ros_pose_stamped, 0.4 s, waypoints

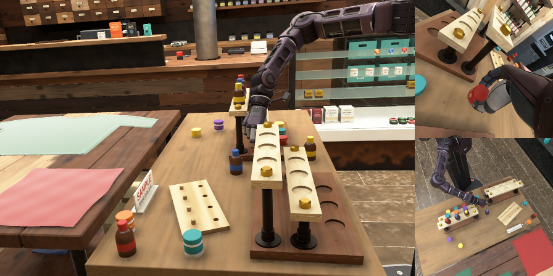R 493 -293 89, 0 0 -100, 74 68 0, 34, tips 13 15 104, 20 60 105, 6 62 105, -8 33 51, -18 33 46. Base. Camera 987 562 477, -33 -88 -34, -92 38 -7
pose: {position: {x: 0.4926, y: -0.2935, z: 0.0885}, orientation: {x: 0.402, y: 0.916, z: -0.001, w: 0.003}}
gripper: {position: 0.0336}
thumb: {thumb_x: 0.0127, thumb_y: 0.0148, thumb_z: 0.1043}
index: {index_x: 0.0202, index_y: 0.0602, index_z: 0.1050}
middle: {middle_x: 0.0056, middle_y: 0.0619, middle_z: 0.1051}
ring: {ring_x: -0.0081, ring_y: 0.0334, ring_z: 0.0511}
little: {little_x: -0.0175, little_y: 0.0332, little_z: 0.0462}
base: {forward: 0.0000, left: 0.0000, turn_left: 0.000}

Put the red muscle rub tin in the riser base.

pose: {position: {x: 0.4828, y: -0.2826, z: 0.1867}, orientation: {x: 0.389, y: 0.921, z: -0.001, w: 0.000}}
gripper: {position: 0.0188}
thumb: {thumb_x: 0.0142, thumb_y: 0.0334, thumb_z: 0.1003}
index: {index_x: 0.0189, index_y: 0.0511, index_z: 0.1031}
middle: {middle_x: 0.0053, middle_y: 0.0516, middle_z: 0.1021}
ring: {ring_x: -0.0081, ring_y: 0.0334, ring_z: 0.0487}
little: {little_x: -0.0176, little_y: 0.0332, little_z: 0.0439}
base: {forward: 0.0001, left: 0.0000, turn_left: 0.000}
